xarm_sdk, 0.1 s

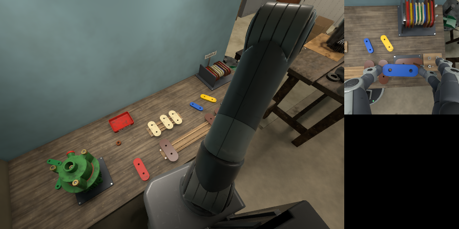R 462 -489 220, 34 3 -94, 9 -100 0, 93, tips 0 -62 176, 30 95 177, 0 54 178, -30 94 176. Base. Head -23 55. Camera 7 128 853, 53 -22 -82, -39 -92 0
arm.set_servo_cartesian([462.5, -489.3, 220.1, 179.7, -19.9, 5.4])
arm.set_gripper_position(517)
arm.move_thumb(0.0, -61.9, 175.5)
arm.move_index(30.3, 94.8, 176.6)
arm.move_middle(0.0, 54.0, 177.8)
arm.move_ring(-30.3, 94.2, 176.2)
base.move(0.0, 0.0, 0.0)
head.move(-22.9, 54.9)

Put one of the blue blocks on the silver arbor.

arm.set_servo_cartesian([447.6, -522.2, 219.9, 179.3, -19.7, 8.6])
arm.set_gripper_position(433)
arm.move_thumb(0.0, -53.0, 176.6)
arm.move_index(30.3, 94.7, 176.7)
arm.move_middle(0.0, 38.3, 176.8)
arm.move_ring(-30.3, 94.9, 176.4)
